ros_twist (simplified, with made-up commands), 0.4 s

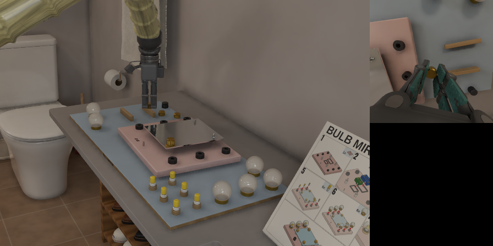R 795 -119 98, 1 0 -100, 61 79 0, 21. Camera -125 -1363 652, 61 70 -38, 76 -65 4

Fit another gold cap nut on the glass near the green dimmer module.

twist: {linear: {x: -0.104, y: -0.179, z: 0.027}, angular: {x: 0.00, y: -0.01, z: 1.52}}
gripper: {position: 0.011}
